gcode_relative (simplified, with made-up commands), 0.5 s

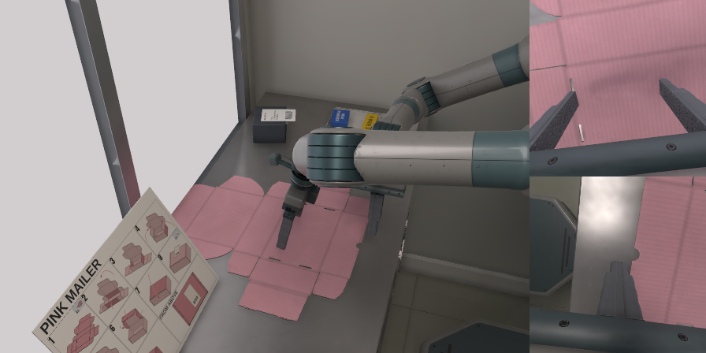R 458 39 49, 0 21 -98, 100 0 0, 0. L 665 103 51, 21 0 -98, 0 -100 0, 120. Base. Camera 313 1112 1051, 30 -73 -61, -93 -35 -4

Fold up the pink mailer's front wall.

T1 G91 G1 X1.7 Y0.2 Z-13.5
T2 G91 G1 X-3.0 Y0.8 Z-27.4
